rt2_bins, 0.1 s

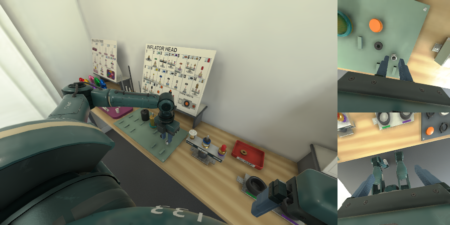R 243 -99 215, 0 0 -100, 0 -100 0, 110. L 385 286 41, 0 0 -100, -1 -100 0, 28. Base. Camera 98 53 477, 63 49 -60, 61 -79 0

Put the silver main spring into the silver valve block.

0 128 128 128 128 128 128 0 128 128 122 128 128 128 191 128 128 128
